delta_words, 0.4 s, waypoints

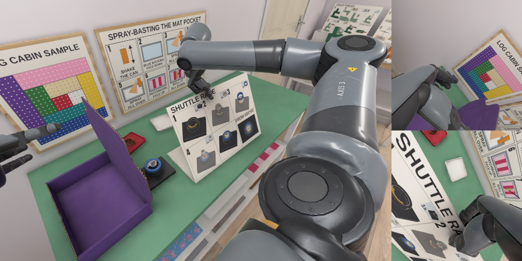R 48 361 600, 61 79 -3, -61 49 62, 0, tips 17 38 123, 24 52 124, 6 52 124, -13 51 121. L -328 254 267, 20 32 93, 90 -43 -4, 96, tips 17 13 122, 29 -106 123, 6 -107 125, -18 -107 121. Base. Camera 603, 0 66 75, 100 0 0

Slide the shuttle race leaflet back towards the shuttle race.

R up 1 tipaway 0 open 3t500497500i500503500m500502500r500502500 L right 0 B500500500
